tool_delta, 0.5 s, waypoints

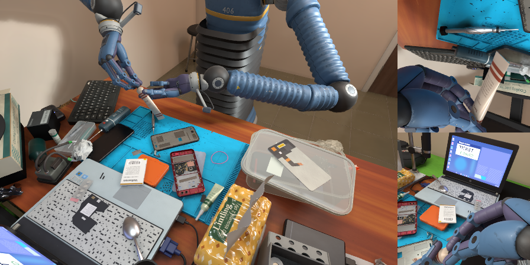R -187 348 583, 51 84 -21, -39 1 -92, 5, tips 15 30 144, 24 48 142, 7 51 142, -9 33 64. L -162 379 577, -79 -28 -55, 60 -56 -57, 21, tips 15 -25 145, 23 -62 142, 6 -60 142, -9 -36 58. Camera 521, 1 69 72, 100 -1 0

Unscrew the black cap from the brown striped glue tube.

R500500500500500500495t500502500i499499500m500497499r500500499 L500499501500500499502t500501500i500499500m500499500r500501500
